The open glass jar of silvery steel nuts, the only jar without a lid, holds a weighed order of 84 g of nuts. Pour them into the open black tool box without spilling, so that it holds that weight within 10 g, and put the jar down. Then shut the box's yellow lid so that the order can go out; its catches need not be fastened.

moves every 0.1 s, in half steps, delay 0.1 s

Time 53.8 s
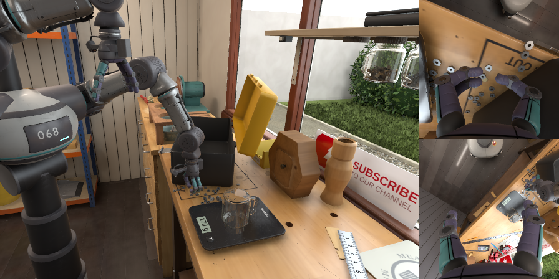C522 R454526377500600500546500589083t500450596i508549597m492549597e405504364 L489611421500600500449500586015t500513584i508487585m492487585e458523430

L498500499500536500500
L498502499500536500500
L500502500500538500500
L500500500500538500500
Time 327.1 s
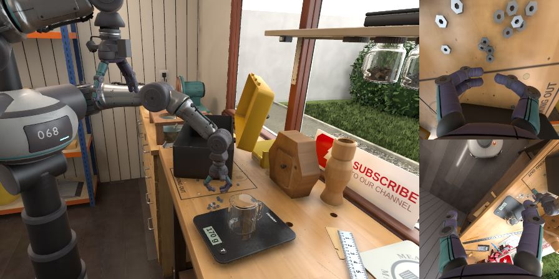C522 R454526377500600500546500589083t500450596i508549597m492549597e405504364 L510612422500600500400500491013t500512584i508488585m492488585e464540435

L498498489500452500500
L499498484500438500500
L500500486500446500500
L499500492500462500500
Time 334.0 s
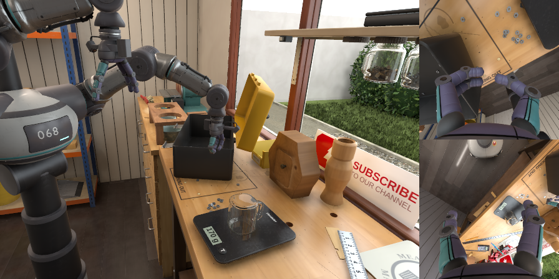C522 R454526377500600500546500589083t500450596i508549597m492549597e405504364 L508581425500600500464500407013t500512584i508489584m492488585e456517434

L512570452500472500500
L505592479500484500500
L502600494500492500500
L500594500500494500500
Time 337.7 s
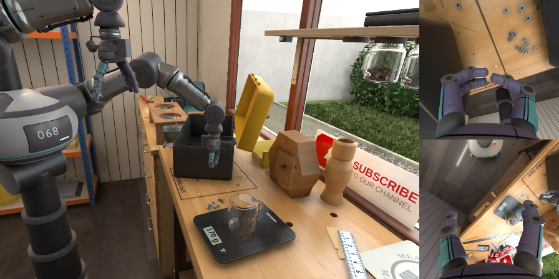C522 R454526377500600500546500589083t500450596i508549597m492549597e405504364 L505592427500600499480499402003t500507584i508494584m492493585e457521432

L502506494498514499500t500502500i500498501m500498500
L505514489500530497500t500505500i500495501m500495500
L508524481500550497500
L510532475498568496500i500496500
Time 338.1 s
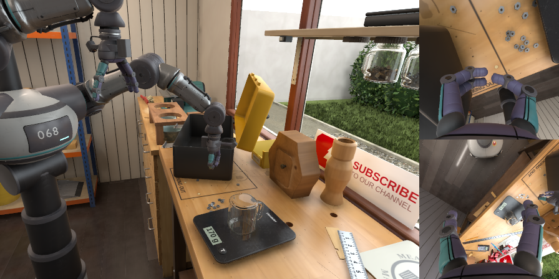C522 R454526377500600500546500589083t500450596i508549597m492549597e405504364 L506593426501600499469499405006t500509584i508492585m492492585e458522432

L512536472497576493500
L514538470497580493500
L515538472497580493500
L515538472497580493500
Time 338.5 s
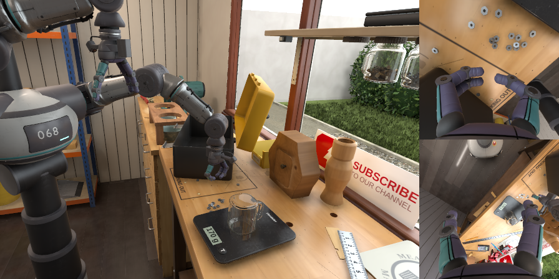C522 R454526377500600500546500589083t500450596i508549597m492549597e405504364 L509601420503600496424500435013t500512584i508488585m492489585e461529432

L514538470497580493500
L511536474496574495500
L509526480498558496500
L506516487500538497500
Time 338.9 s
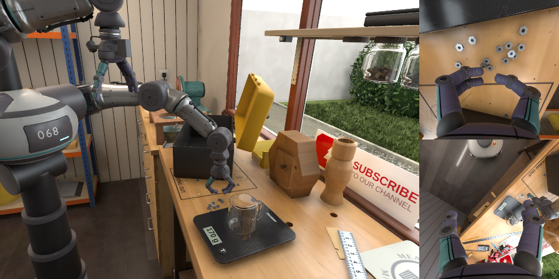C522 R454526377500600500546500589083t500450596i508549597m492549597e405504364 L512609413504600492401503488013t500512584i508488585m492488585e463540432

L503508492500520497500
hold
hold
hold
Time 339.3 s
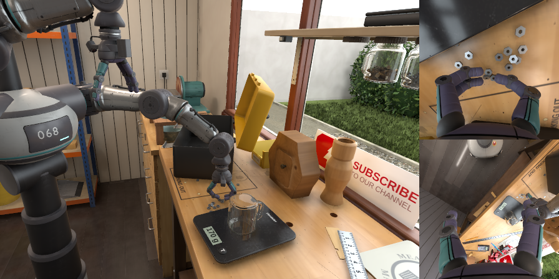C522 R454526377500600500546500589083t500450596i508549597m492549597e405504364 L513612412505599491400505507013t500512584i508488585m492488585e463545432

L501502498500470500500
L504506498500444500500
L503510500500458500500
L500514500
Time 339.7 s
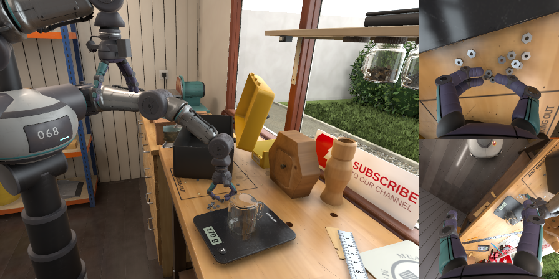C522 R454526377500600500546500589083t500450596i508549597m492549597e405504364 L513612411506599492401505486013t500512584i508488585m492488585e463545431

L500514500
L500510500t500497500i500502500m500502500
Lt500495500i500505500m500505500
L498502499t500497500i500504500m500503500
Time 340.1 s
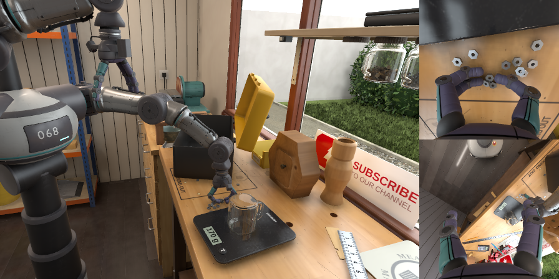C522 R454526377500600500546500589083t500450596i508549597m492549597e405504364 L513615411507599492402505480012t500512584i508488585m492489585e463548430

Lt500498499i500502499m500502499
Lt500501500i500501500m500502500
Li500501500m500501500
Lt500499499i500502499m500502499
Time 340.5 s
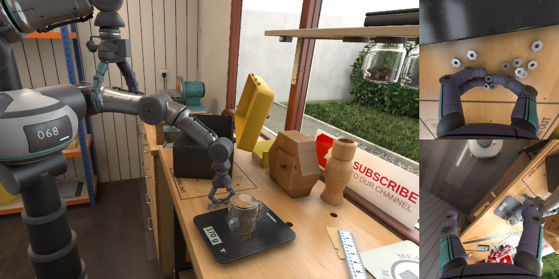C522 R454526377500600500546500589083t500450596i508549597m492549597e405504364 L513615411507599492402505480006t500509584i508492585m492491585e463548430

Li500502499m500502499
hold
hold
Lt500499501i500500501m500501500
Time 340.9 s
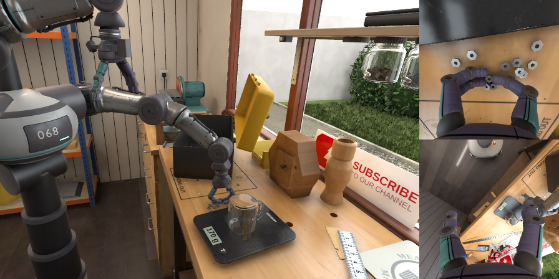C522 R454526377500600500546500589083t500450596i508549597m492549597e405504364 L513615411507599492402505480005t500509583i508494584m492492585e463548430

Lt500499500i500500501
Li500501500m500502499
L500498500t500498499
L500496500t500500501m500501500
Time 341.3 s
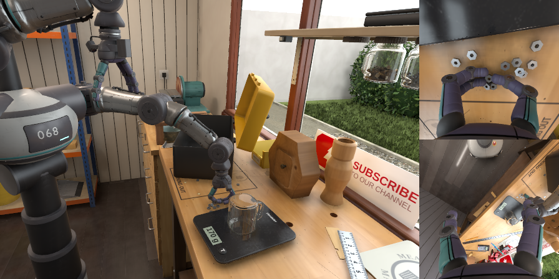C522 R454526377500600500546500589083t500450596i508549597m492549597e405504364 L513615411507599492402505480004t500509583i508494585m492492585e463548430

L500492500t500498499m500502499
L499484504t500498499
L491456523502500501500t500498500i500499500m500501500
L481428543m500501500
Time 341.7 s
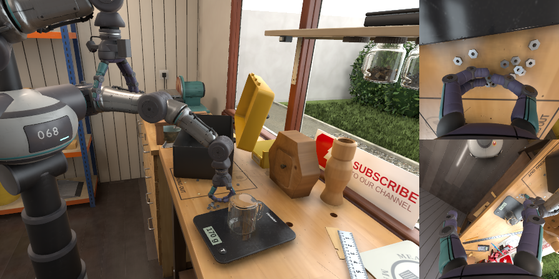C522 R454526377500600500546500589083t500450596i508549597m492549597e405504364 L513614411507599492402505480004t500508584i508495584m492493585e463546431

L477416553502500504500
L476416554504500505500
L478418555505500503500
L477420557505500503500
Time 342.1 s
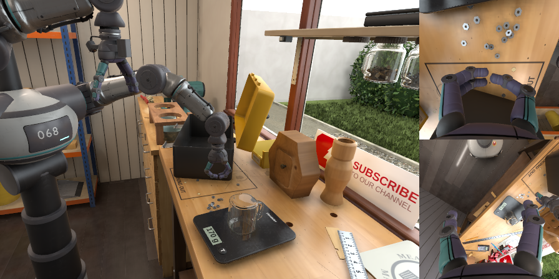C522 R454526377500600500546500589083t500450596i508549597m492549597e405504364 L509597422505600494402503480002t500507584i508494584m492493585e461526437

L476434569
L476450581503500502500
L480470591505500503500
L480490594505500503500
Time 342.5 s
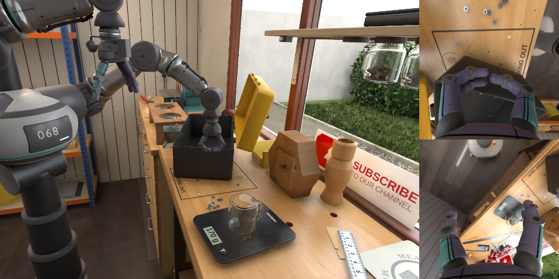C522 R454526377500600500546500589083t500450596i508549597m492549597e405504364 L504582437503600497402502480002t500507584i508494584m492493585e455513447

L483514586505500503500
L486536571
L491542543502500501500
L496538517
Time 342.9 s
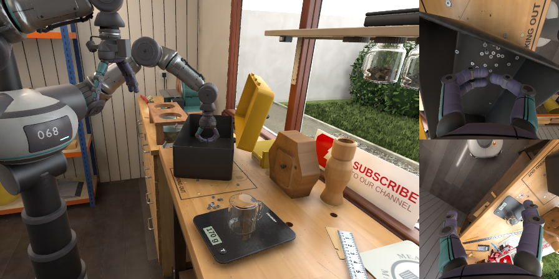C522 R454526377500600500546500589083t500450596i508549597m492549597e405504364 L500585455501600500402500480002t500507584i508494584m492493585e453512457

L499524502
hold
hold
hold
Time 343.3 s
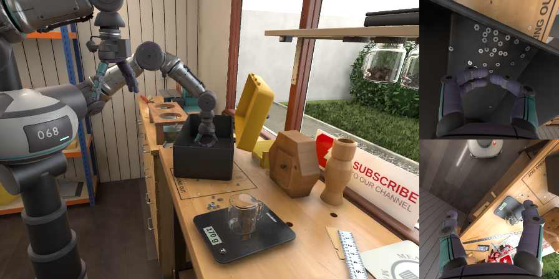C522 R454526377500600500546500589083t500450596i508549597m492549597e405504364 L500590458500600500402500480002t500507584i508494584m492493585e455514458

Lt500504500i500496500m500496500
Lt500506500i500495500m500495500
hold
hold
hold
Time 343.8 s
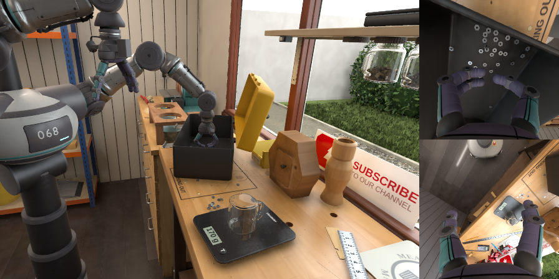C522 R454526377500600500546500589083t500450596i508549597m492549597e405504364 L500590457500600500402500480010t500511584i508490584m492490585e455514458

hold
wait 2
L498480499500494500500
L500462493500486500500
L506452467500466500500
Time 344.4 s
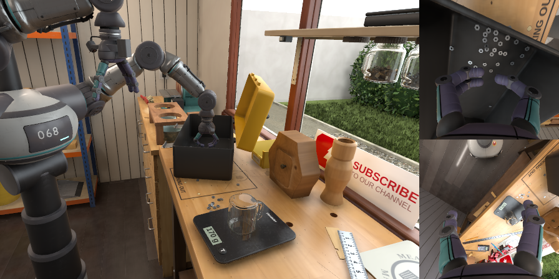C522 R454526377500600500546500589083t500450596i508549597m492549597e405504364 L500590457500600500402500480013t500513584i508489584m492489585e454513458

L511454439500448500500
L516470416500440500500
L518488405500438500500
L519498401500438500500
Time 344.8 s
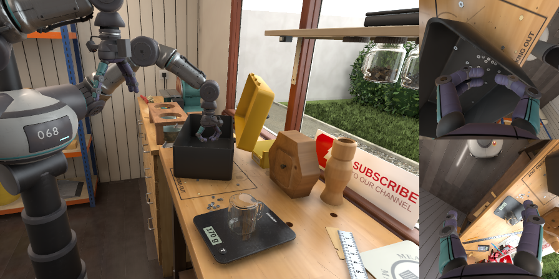C522 R454526377500600500546500589083t500450596i508549597m492549597e405504364 L502580446500600500415500447013t500513584i508489584m492489585e453510448

L519504401500436500500
L518524410500440500500
L514548424498448499500
L509572453498464499500
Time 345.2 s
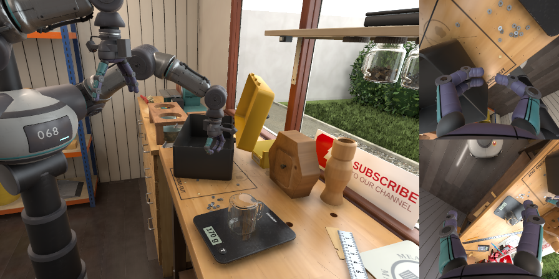C522 R454526377500600500546500589083t500450596i508549597m492549597e405504364 L506582424500600501448501415013t500513584i508489584m492489585e455518432

L504590481500480500500
L501596496500488500500
L500592500500492500500
L499572502500494500500
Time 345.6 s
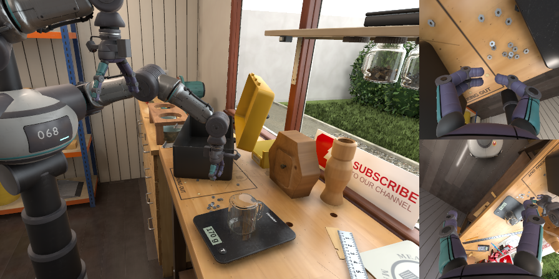C522 R454526377500600500546500589083t500450596i508549597m492549597e405504364 L507600418500600500466500406013t500513584i508489584m492489585e459531427

L499550502
L500524500
L500506500
hold
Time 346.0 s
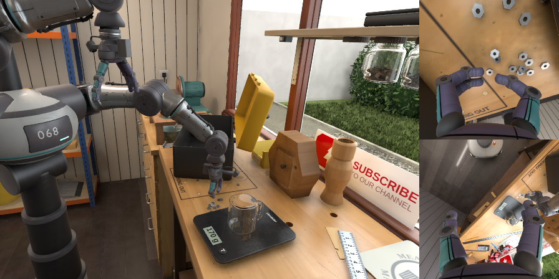C522 R454526377500600500546500589083t500450596i508549597m492549597e405504364 L507612418500600500468500405013t500513584i508489584m492489585e461539427

hold
L498502499500530500500
L497506498500558500500
L497510498500544500500
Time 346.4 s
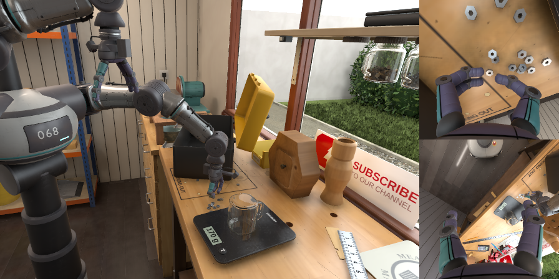C522 R454526377500600500546500589083t500450596i508549597m492549597e405504364 L507612418500600500454500411013t500513584i508489584m492489585e461540427

L498514499
L500514500
L500510500t500498500i500501500m500502500
Lt500495500i500505500m500505500
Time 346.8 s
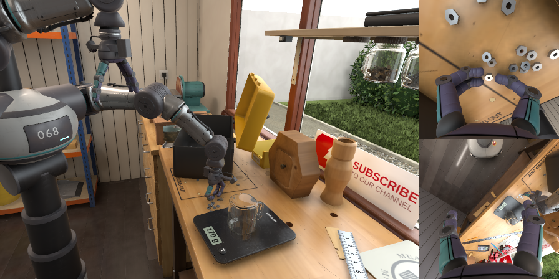C522 R454526377500600500546500589083t500450596i508549597m492549597e405504364 L507615418500600500443500418013t500513584i508489584m492489585e462541427

Lt500495500
L500500500t500499500i500501500m500501500
Lt500499499i500500499m500501499
Lt500499499
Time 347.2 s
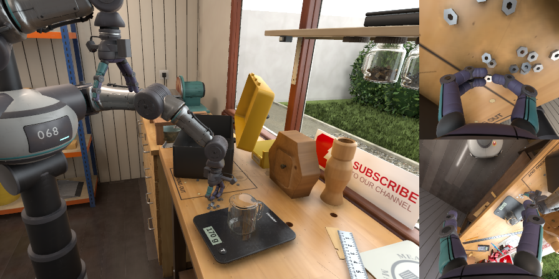C522 R454526377500600500546500589083t500450596i508549597m492549597e405504364 L507616417500600500443500418005t500509584i508493584m492492585e462542427

Li500501500
hold
hold
L500498500
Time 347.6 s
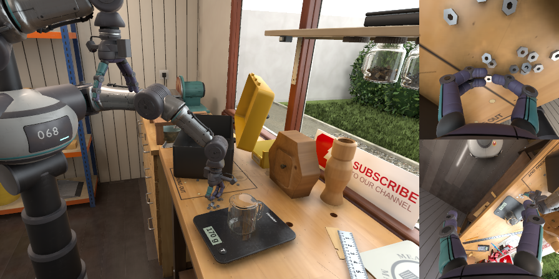C522 R454526377500600500546500589083t500450596i508549597m492549597e405504364 L507616417500600500443500418005t500509583i508493584m492492584e462542427

L500494500t500500501i500499501m500500501
L500490500t500499500i500501500m500501500
L498482503
L492450519t500498499
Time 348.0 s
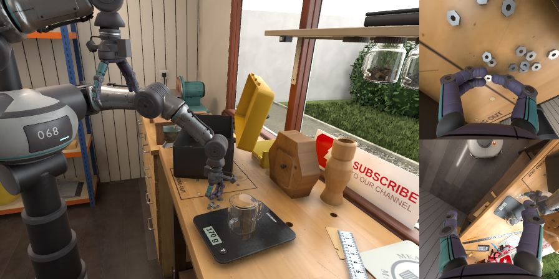C522 R454526377500600500546500589083t500450596i508549597m492549597e405504364 L507614418500600500443500418005t500508584i508493584m492492585e462541427

L486416537t500499500
L483400544t500499499m500502499
L484398547t500499499
L484406557
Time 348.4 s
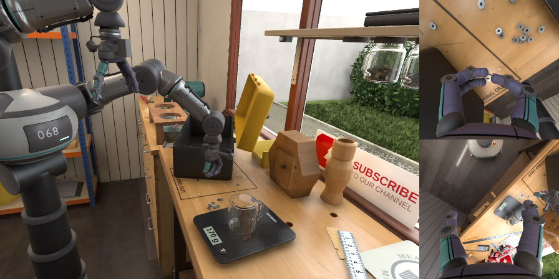C522 R454526377500600500546500589083t500450596i508549597m492549597e405504364 L504596425500600500443500418004t500508583i508494584m492492585e459525431

L485420570500500500500i500501500
L485446587e480454559
L485474600t500499500
L488504600
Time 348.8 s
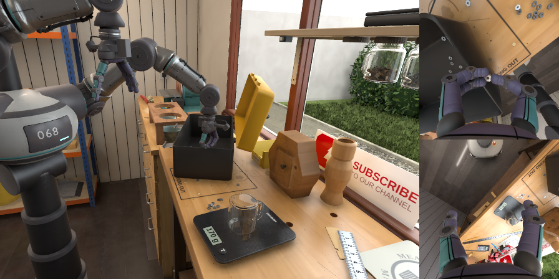C522 R454526377500600500546500589083t500450596i508549597m492549597e405504364 L501582442500600500443500418003t500508583i508494584m492492584e453511441

L492528587t500500501m500501500
L496542554i500499500
L498544520t500499500m500502500
L499526504m500502500
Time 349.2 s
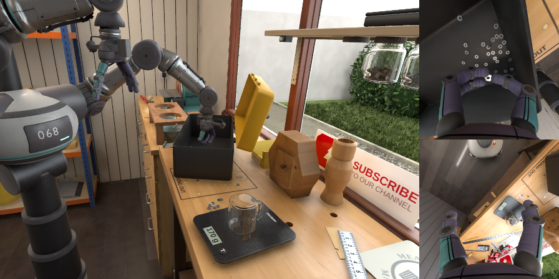C522 R454526377500600500546500589083t500450596i508549597m492549597e405504364 L500588457500600500443500418004t500508584i508494584m492492585e454512452

Lm500502500
hold
hold
Lm500503499
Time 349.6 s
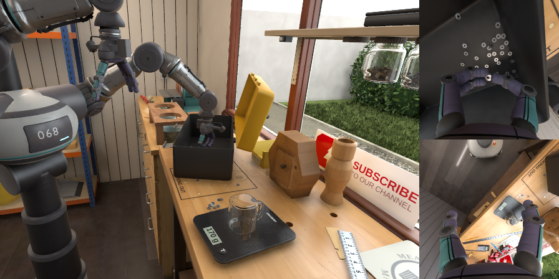C522 R454526377500600500546500589083t500450596i508549597m492549597e405504364 L500590458500600500443500418004t500508584i508494584m492493586e455514452

Lt500498500
hold
Lt500498499
Lm500503498
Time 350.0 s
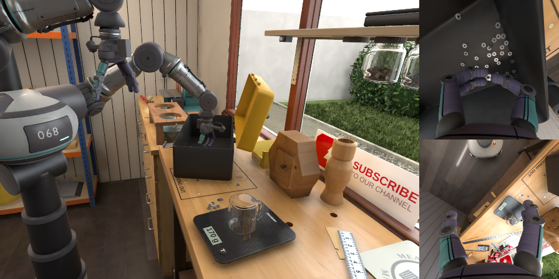C522 R454526377500600500546500589083t500450596i508549597m492549597e405504364 L500590458500600500443500418003t500507585i508494584m492493586e455514452

hold
hold
hold
Lm500503498
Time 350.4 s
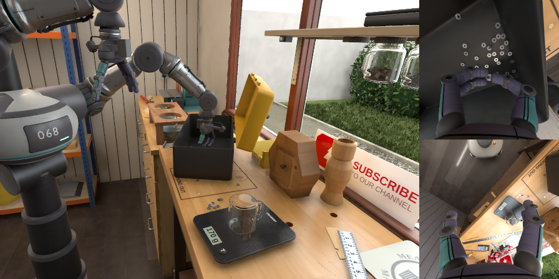C522 R454526377500600500546500589083t500450596i508549597m492549597e405504364 L500590458500600500443500418003t500508585i508494584m492493585e455514452

Lt500498498
hold
Lm500503498
hold
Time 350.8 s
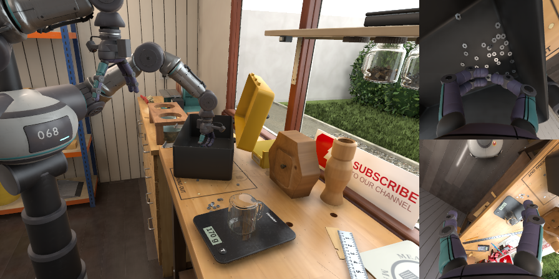C522 R454526377500600500546500589083t500450596i508549597m492549597e405504364 L500590458500600500443500418003t500508584i508494584m492493585e455514452

Lm500503497
hold
Lt500497498
hold
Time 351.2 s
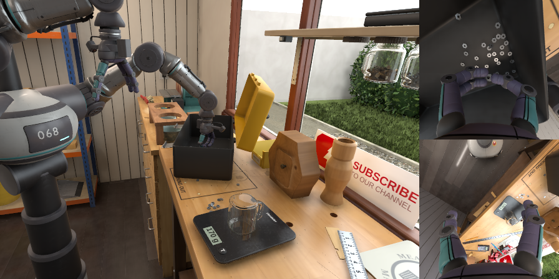C522 R454526377500600500546500589083t500450596i508549597m492549597e405504364 L500590458500600500443500418003t500508584i508494584m492493584e455514452

hold
hold
hold
hold
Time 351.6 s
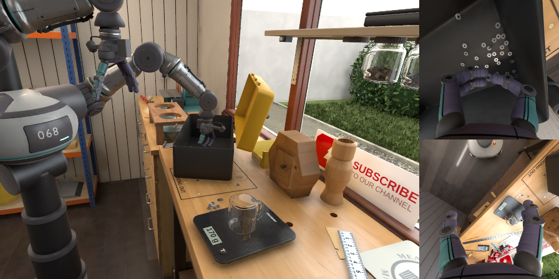C522 R454526377500600500546500589083t500450596i508549597m492549597e405504364 L500590458500600500443500418003t500507584i508494584m492493584e455514452

Lm500504499
hold
hold
hold
